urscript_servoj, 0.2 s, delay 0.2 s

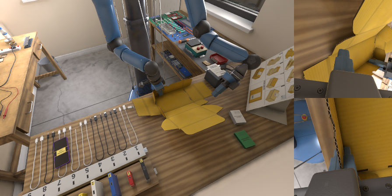R joints -21 -7 101 12 -88 -67, 377 -49 23, 2 23 -97, 100 -4 1, 7. L joints 15 26 61 41 -98 -28, 566 198 86, 0 -68 -73, -25 -71 66, 0. Torso joints 732. Base. Camera 882 -307 688, -59 19 -78, 39 92 -6
servoj([-0.3674, -0.1142, 1.7621, 0.2144, -1.5440, -1.1613]) # right
rq_move(236) # right
servoj([0.2644, 0.4464, 1.0691, 0.7200, -1.7094, -0.4877]) # left
rq_move(255) # left
set_torso([0.732])
set_base([0.000, 0.000, 0.0000])

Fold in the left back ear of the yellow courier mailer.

servoj([-0.3548, -0.1140, 1.7370, 0.2259, -1.5308, -1.1729]) # right
rq_move(255) # right
servoj([0.2714, 0.5302, 0.7316, 0.7940, -1.4735, -0.4373]) # left
rq_move(254) # left
